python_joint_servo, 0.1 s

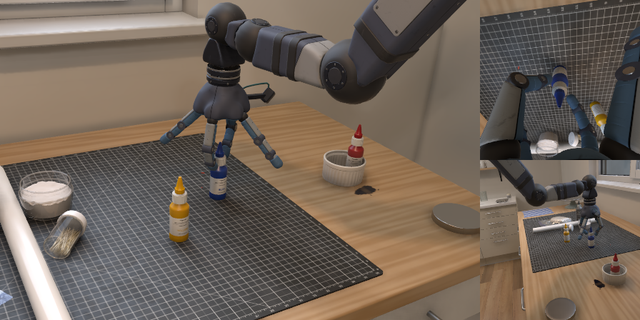R joints -13 27 74 -2 -101 -114, 442 103 948, 1 0 -100, -63 78 -1, 40, tips 0 -28 146, 114 0 130, 0 28 146, -114 0 130. Torso joints 621. Base. Camera -403 589 1398, 77 -48 -42, -51 -86 6
arm.servo_j([-0.226, 0.471, 1.292, -0.028, -1.757, -1.998])
arm.gripper.move(0.040)
arm.move_thumb(0.000, -0.028, 0.146)
arm.move_index(0.114, 0.000, 0.130)
arm.move_middle(0.000, 0.028, 0.146)
arm.move_ring(-0.114, 0.000, 0.130)
torso.move(0.621)
base.move(0.000, 0.000, 0.000)

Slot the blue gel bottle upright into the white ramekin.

arm.servo_j([-0.226, 0.470, 1.293, -0.028, -1.757, -1.998])
arm.gripper.move(0.030)
arm.move_thumb(0.000, -0.021, 0.146)
arm.move_index(0.115, 0.000, 0.129)
arm.move_middle(0.000, 0.021, 0.146)
